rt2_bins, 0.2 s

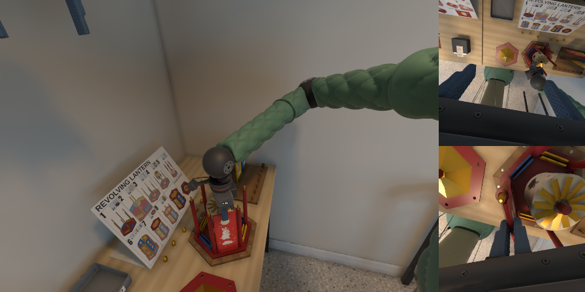R 564 -256 195, 0 0 -100, 58 -82 0, 8. L 737 -65 746, 0 0 -100, 0 -100 0, 110. Base. Camera 350 162 710, 39 -79 -48, -92 -39 -9

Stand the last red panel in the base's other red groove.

0 128 128 136 128 128 128 234 128 128 128 128 128 128 0 128 128 128
